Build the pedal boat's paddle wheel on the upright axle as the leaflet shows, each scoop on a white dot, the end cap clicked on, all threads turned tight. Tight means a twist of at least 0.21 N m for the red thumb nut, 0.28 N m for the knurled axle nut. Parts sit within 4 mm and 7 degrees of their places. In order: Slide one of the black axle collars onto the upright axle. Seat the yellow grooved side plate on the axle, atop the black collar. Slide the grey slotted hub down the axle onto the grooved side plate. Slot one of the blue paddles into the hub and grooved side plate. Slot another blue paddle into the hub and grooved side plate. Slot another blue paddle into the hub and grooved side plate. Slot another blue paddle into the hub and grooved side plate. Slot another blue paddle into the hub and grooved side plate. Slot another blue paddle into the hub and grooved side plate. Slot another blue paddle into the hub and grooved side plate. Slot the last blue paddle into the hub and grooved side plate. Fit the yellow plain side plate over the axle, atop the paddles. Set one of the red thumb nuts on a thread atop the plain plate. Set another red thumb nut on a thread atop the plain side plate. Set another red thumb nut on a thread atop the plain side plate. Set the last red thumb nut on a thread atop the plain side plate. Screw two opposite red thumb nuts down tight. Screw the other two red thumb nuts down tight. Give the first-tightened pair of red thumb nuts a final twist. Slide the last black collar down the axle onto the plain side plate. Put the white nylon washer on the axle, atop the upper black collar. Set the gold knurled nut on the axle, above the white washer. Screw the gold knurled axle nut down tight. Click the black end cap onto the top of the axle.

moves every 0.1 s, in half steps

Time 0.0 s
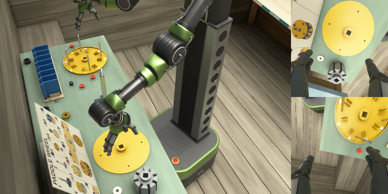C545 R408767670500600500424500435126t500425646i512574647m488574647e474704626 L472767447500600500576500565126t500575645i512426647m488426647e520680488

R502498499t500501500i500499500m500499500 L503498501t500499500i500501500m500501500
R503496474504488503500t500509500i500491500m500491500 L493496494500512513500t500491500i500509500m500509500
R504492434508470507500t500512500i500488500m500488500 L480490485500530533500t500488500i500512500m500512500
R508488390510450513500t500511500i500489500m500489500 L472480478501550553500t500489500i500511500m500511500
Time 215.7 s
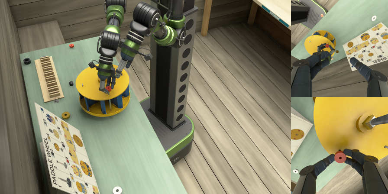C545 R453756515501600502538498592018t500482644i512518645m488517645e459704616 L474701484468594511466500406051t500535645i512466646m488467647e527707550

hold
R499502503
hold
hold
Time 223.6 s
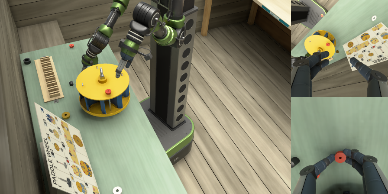C545 R420803590500600500593500537019t500482644i512517646m488519646e470705663 L474701484468594511466500406051t500535645i512466646m488467647e526707550

Rt500516493
Rt500511496i500491497m500488496
Rt500510497
hold
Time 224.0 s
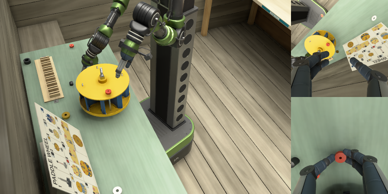C545 R420803590500600500593500537019t500482644i512517646m488519646e470705663 L474701484468594511466500406051t500535645i512466646m488467647e526707550

hold
R513466505500498500500
R528430507500494500500
R548400513500488500500
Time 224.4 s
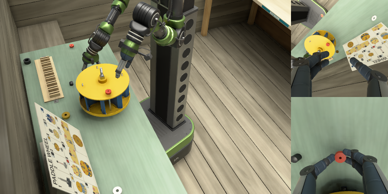C545 R422797590500600500592500539019t500482644i512516646m488519646e470704666 L474701484468594511466500406051t500535645i512466646m488467647e526707550

R562390515500484500500t500512496
R576386515500480500500t500514495i500490497m500487496
R581386508502478499500t500516494i500488496m500485495
R585388498502476499500t500516493m500484494
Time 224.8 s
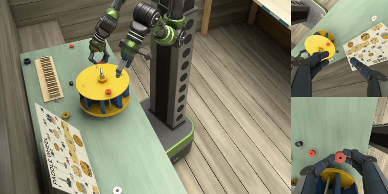C545 R434778592499600500587501549018t500482644i512516646m488519646e469699680 L474700484468594511466500406051t500535645i512466646m488467647e526707550

R585392484501476497500i500487495
R588398465501476497500
R586406448501474497500
R584418425501474497500
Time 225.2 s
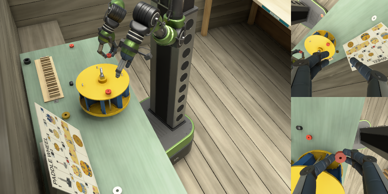C545 R448762586500600500580500561018t500483644i512516646m488519646e458698683 L474700484468594511466500406051t500535645i512466646m488467647e526707550

R578432408501474497500
R573446393501476497500
R566458383501476497500t500513495i500489496m500486495
R559468377502478499500t500510497i500492497m500488496
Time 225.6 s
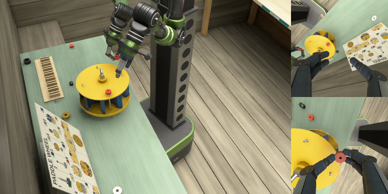C545 R460753568500600501570499571018t500482644i512516646m488519646e454704667 L474701484468594511466500406051t500535645i512466646m488467647e526707550

R554476375502478499500
R548490380500480500500
R539500395499484498500m500489496
R527504430499490498500t500513496i500490497m500487496
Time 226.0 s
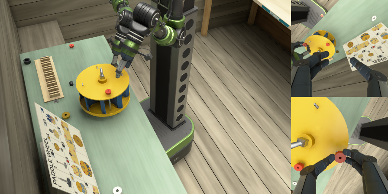C545 R467752549500600502562498578019t500482645i512516646m488519646e458707647 L474701484468594511466500406051t500535645i512466646m488467647e526707550

R514502465t500515494i500489496m500486495
Rt500517493i500488495m500484494
Rt500511496i500492497m500489496
hold
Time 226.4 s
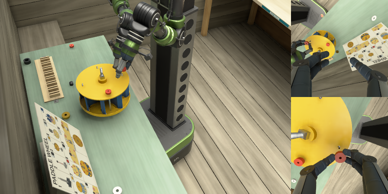C545 R468752546501600502561498579018t500482644i512516646m488519646e459708642 L474701484468594511466500406051t500535645i512466646m488467647e526707550

hold
hold
R495508504
R493514508
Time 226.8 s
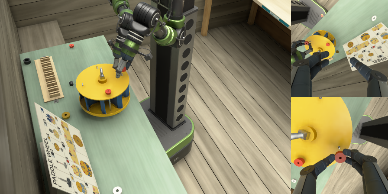C545 R468752546501600502561498579018t500482644i512516646m488519646e459708643 L474701484468594511466500406051t500535645i512466646m488467647e526707550

R487522510497500499500
R487522510
R491518509
R495512504
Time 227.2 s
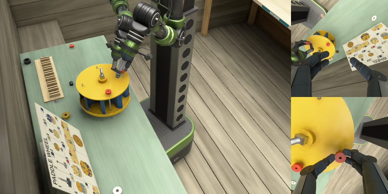C545 R466756547502600500561499579018t500482644i512516646m488519646e459707645 L474701484468594511466500406051t500535645i512466646m488467647e526707550

R499508503
R499504503500502500500
R501500502
hold
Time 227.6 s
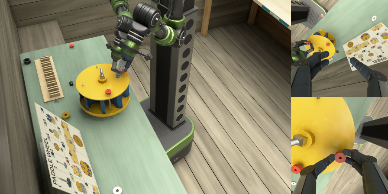C545 R466757547502600501562499579018t500482644i512516646m488519646e459707645 L474701484468594511466500406051t500535645i512466646m488467647e526707550

hold
R502504504
R502508504
R500514504
R502514504
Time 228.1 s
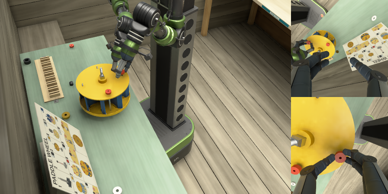C545 R466758547502600501562499579018t500482644i512516646m488519646e459707645 L474701484468594511466500406051t500535645i512466646m488467647e526707550

hold
R501504502
hold
hold
hold
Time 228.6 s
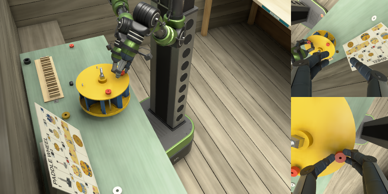C545 R466759547502600501562499579018t500482644i512516646m488519646e459707645 L474701484468594511466500406051t500535645i512466646m488467647e526707550

R501504502
R501508502500506500500
R500508504500540500500
R500504504499578498500
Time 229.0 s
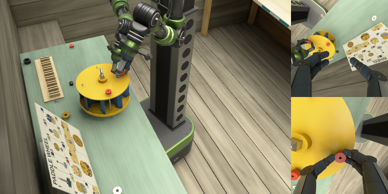C545 R466760547502600500570498571018t500482645i512516646m488519646e459707645 L474701484468594511466500406051t500535645i512466646m488467647e526707550

R500502504499608498500
R502502504500622500500
R502502504500626500500t500512496i500490497m500487496
R502500504501622502500t500510496i500492497m500490496
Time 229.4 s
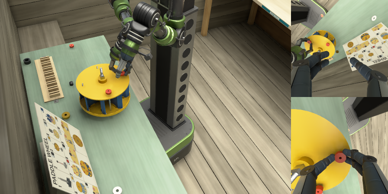C545 R466760548503600498599498512018t500482645i512516646m488519646e461707636 L474701484468594511466500406051t500535645i512466646m488467647e526707550

R499500503501588502500t500503499i500497499m500496499
R499498503t500499500i500501500m500501500
Rt500498500i500502500m500502500
Rt500497500i500503500m500503500
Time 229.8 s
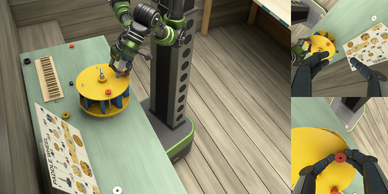C545 R466760548501600498598498482022t500480645i512518646m488521646e462707630 L474701484468594511466500406051t500535645i512466646m488467647e526707550

Rt500496500i500504500m500504500
Rt500493500i500509500m500506500
Rt500494501i500507501
Rm500503500
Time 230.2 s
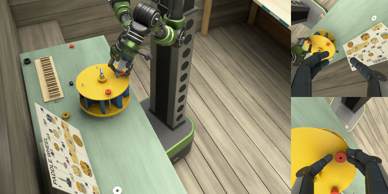C545 R466760548501600498598498482036t500473645i512526646m488527647e462707630 L474701484468594511466500406051t500535645i512466646m488467647e526707550

Rm500501500
Rt500499500i500501500
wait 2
R499462503493496499500t500498500i500502500m500502500
R492428506488490499500
R468404517487484500500t500498500i500502500
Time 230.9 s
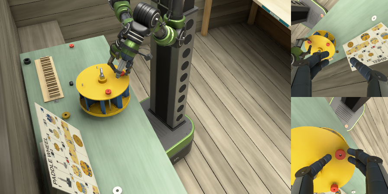C545 R466756548502600495599497484040t500471645i512528647m488528647e462707631 L474701484468594511466500406051t500535645i512466646m488467647e526707550

R437408530489480501500
R407428542496482502500
R384454550501484502500
R374480552505486502500
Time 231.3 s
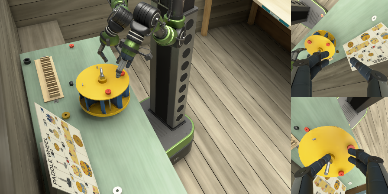C545 R453743553503600492600497495042t500470645i512529647m488529647e460707640 L474701484468594511466500406051t500535645i512466646m488467647e526707550

R371502554506486504500
R374522552506488504500
R379540553506488504500
R382558551506488504500
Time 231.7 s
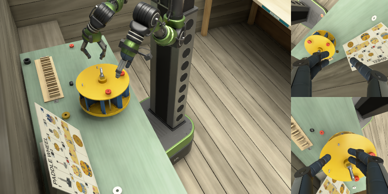C545 R432745561503600496600497502042t500470645i512529647m488529647e460707647 L474701484468594511466500406051t500535645i512466646m488467647e526707550

R388572548506488504500
R395584545504490505500
R404596541504490505500
R425610533
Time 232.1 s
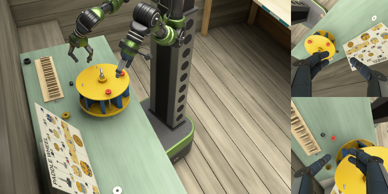C545 R413758568502600499600498508042t500470645i512529647m488529647e463707650 L474701484468594511466500406051t500535645i512466646m488467647e526707550

R449624524
R476636514501498502500
R490640507
R500634504
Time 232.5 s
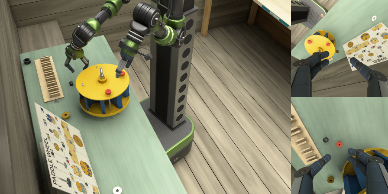C545 R407779571501600501599499510042t500470645i512529647m488529647e462707648 L474701484468594511466500406051t500535645i512466646m488467647e526707550

R504618503
R504580503
R504542503
hold
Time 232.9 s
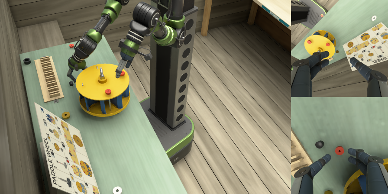C545 R407794571501600501599499510042t500470645i512529647m488529647e461707645 L474701484468594511466500406051t500535645i512466646m488467647e526707550

hold
hold
hold
R500514500498498501500
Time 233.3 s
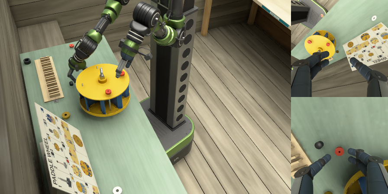C545 R407795572500600500599500510042t500470645i512529647m488529647e461707645 L474701484468594511466500406051t500535645i512466646m488467647e527707550

R497528499
R497540499
R500542500
R501534502t500504499i500497499m500497499
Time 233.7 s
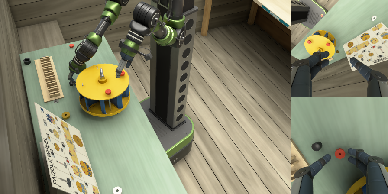C545 R407800571500600500599500511042t500470645i512529647m488529647e460708643 L474701484468594511466500406051t500535645i512466646m488467647e526707550

R501522502t500502500i500498500m500498500
R501510502t500504499i500497499m500497499
Rt500499500i500501500m500501500
Rt500499500i500500501m500500501
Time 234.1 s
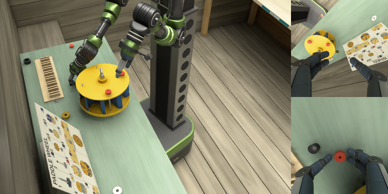C545 R407803571500600500599500511037t500473645i512527646m488527646e459708642 L474701484468594511466500406051t500535645i512466646m488467647e526707550

Rt500503501i500497501m500497501
Rt500511500i500489500m500489500
Rt500511501i500488500m500488500
Rt500502499i500497499m500497499
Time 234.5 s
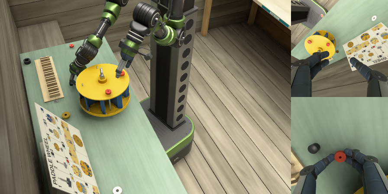C545 R407803571500600500599500511021t500480646i512519647m488519647e459708642 L474701484468594511466500406051t500535645i512466646m488467647e526707550

Rt500507497i500494498m500494498
R501500502t500514494i500489496m500490496
Rt500518492i500486495m500487495
Rt500516494i500486495
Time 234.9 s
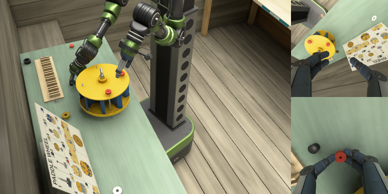C545 R407803571500600500599500511018t500483644i512518646m488518646e459708642 L474701484468594511466500406051t500535645i512466646m488467647e526707550

Ri500485495m500486495
hold
hold
R501464502
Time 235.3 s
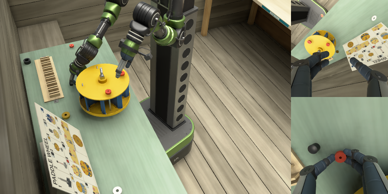C545 R407803571500600500599500511018t500482644i512518646m488517646e459708642 L474701484468594511466500406051t500535645i512466646m488467647e526707550

R500430500
R497394499
R496380495500502500500
R481378483500506500500
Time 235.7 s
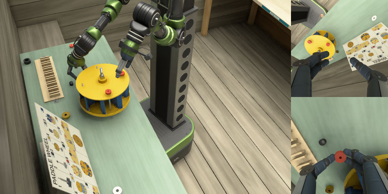C545 R406787571500600499599500511018t500482644i512518646m488517646e461707646 L474701484468594511466500406051t500535645i512466646m488467647e526707550

R467386463500510500500
R461396441502516499500
R468404422501518497500
R491412409501520497500
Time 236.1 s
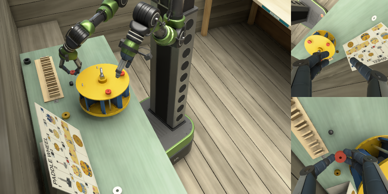C545 R400770561500600499600500502018t500482644i512518646m488517646e458707640 L474701484468594511466500406051t500535645i512466646m488467647e526707550

R513420401499518498500
R539428400500516500500
R554436399500514500500
R566442400500514500500
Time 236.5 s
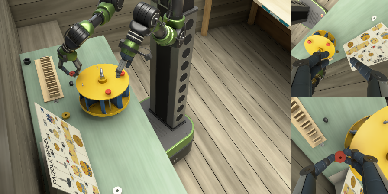C545 R406758544500600499600500493018t500482644i512518646m488517646e453706626 L474701484468594511466500406051t500535645i512466646m488467647e527707550

R571450402499512498500
R570462410499510498500
R564476424499508498500
R545488450499506498500
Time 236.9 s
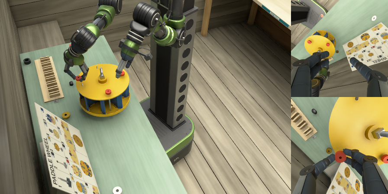C545 R417752529501600499599499487018t500482644i512518646m488517646e453702613 L474701484468594511466500406051t500535645i512466646m488467647e527707550

hold
hold
R501498502
R499498503
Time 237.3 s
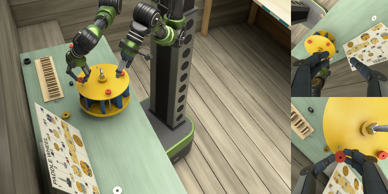C545 R419752527501600499599499486018t500482644i512518646m488517646e453701610 L474701484468594511466500406051t500535645i512466646m488467647e527707550

hold
hold
R501506506502500499500
R501514511503500496500
R501520517
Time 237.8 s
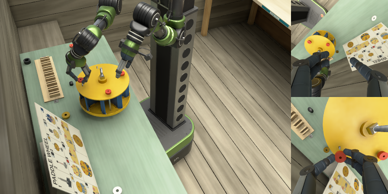C545 R419753527502600500599498486018t500482644i512518646m488517646e453701610 L474701484468594511466500406051t500535645i512466646m488467647e527707550

R501520517503500496500
R501516513
R502512508
hold
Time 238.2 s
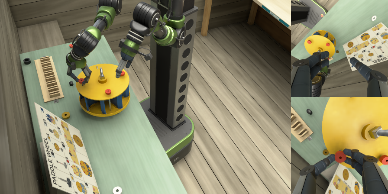C545 R419756529503600501599497486018t500482644i512518646m488517646e453702611 L474701484468594511466500406051t500535645i512466646m488467647e527707550

hold
hold
hold
R499504503
R500508504
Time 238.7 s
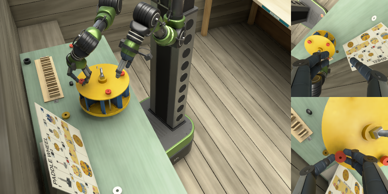C545 R419757529503600501599497486018t500482644i512518646m488517646e453702611 L474701484468594511466500406051t500535645i512466646m488467647e527707550

R502512504
R502514504
R501510502
hold
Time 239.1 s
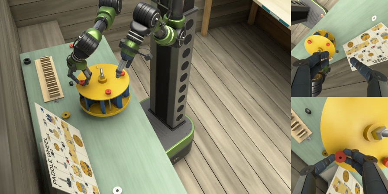C545 R419759529503600501599497486018t500482644i512518646m488517646e453702611 L474701484468594511466500406051t500535645i512466646m488467647e527707550

hold
hold
R501504502
R502508504500506500500
R502508504500538500500
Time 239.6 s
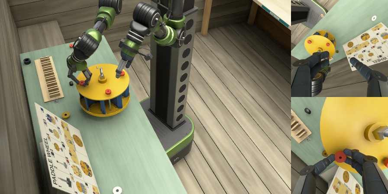C545 R419760529503600501599497485018t500482644i512518646m488517646e453702611 L474701484468594511466500406051t500535645i512466646m488467647e527707550

R500504504500572500500
R500500504500598500500
R500500504500604500500t500511496i500489496m500490497
R500498504500576500500t500504499i500496499m500497499
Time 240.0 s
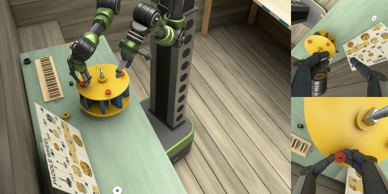C545 R419760529504600499582496443018t500482644i512518646m488517646e451699604 L474701484468594511466500406051t500535645i512466646m488467647e527707550

R500498504503542501500t500499500i500501500m500501500
Rt500498500i500502500m500502500
Rt500497500i500503500m500503500
Rt500496500i500504500m500504500
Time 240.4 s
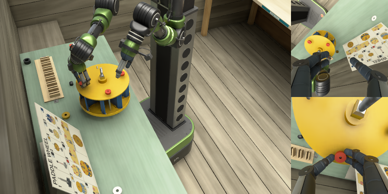C545 R419760530503600499570497429023t500480644i512520646m488520646e450698602 L474701484468594511466500406051t500535645i512466646m488467647e527707550

R501498502t500493500i500507500m500507500
Rt500494501
hold
R500478504490496502500t500496501i500503500m500504500
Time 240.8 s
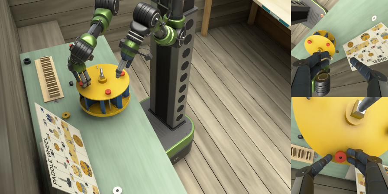C545 R420760530503600499570497429035t500473645i512526646m488526646e450698601 L474701484468594511466500406051t500535645i512466646m488467647e527707550

R499444507477490507500
R494428529469488510500
R485438562472490511500i500501500
R473472599480498509500
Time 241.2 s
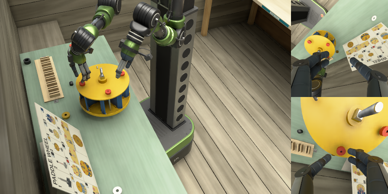C545 R419752531500599488573492433041t500470645i512528646m488529646e452702613 L474701483468594511466500406051t500535645i512466646m488467647e527707550

R466506624490506507500
R462532640497514504500
R459544643501518502500
R458546646504522503500
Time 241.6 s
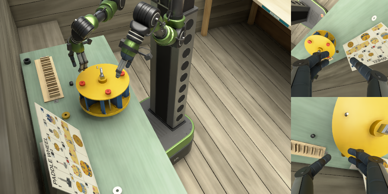C545 R412754554496598482570490430041t500470646i512529646m488529646e456707632 L474701484468594511466500406051t500535645i512466646m488467647e527707550

R460548645505524502500
R460546645507528501500
R460546645508530498500
R459546643508534498500
